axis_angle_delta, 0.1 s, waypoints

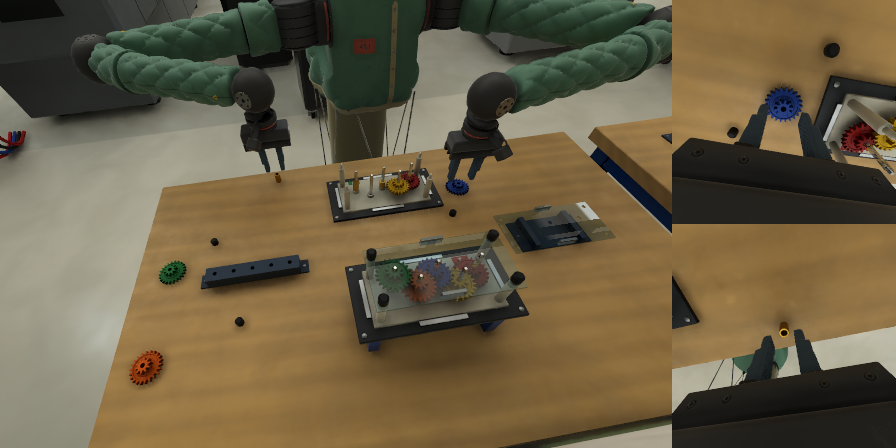R 488 -373 56, 0 0 -100, -4 -100 0, 28. L 630 87 47, 0 0 -100, -10 -99 0, 41. Camera 1127 -302 587, -61 8 -79, 19 98 -5

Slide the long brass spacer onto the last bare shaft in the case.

right position: 0.0 0.0 -2.4; rotation: 0.87 0.46 -0.16 0.2
left position: -0.1 0.0 0.1
